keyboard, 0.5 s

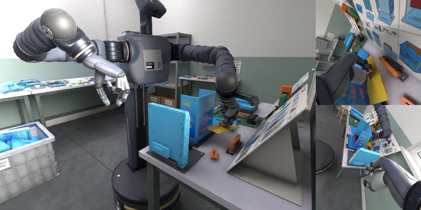R -134 128 459, 0 100 0, 95 0 31, 16, tips 15 32 124, 23 62 125, 6 63 125, -10 40 66, -21 39 59. L 292 284 637, -18 97 18, -80 -3 -60, 0, tips 15 -38 124, 24 -52 125, 6 -54 125, -10 -41 58, -21 -40 53. Base. Camera 381, 0 30 96, 100 1 0

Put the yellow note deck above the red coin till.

L> d8 r63 s21 e20 j2 ring 0 -1 -1 little -1 -1 -1
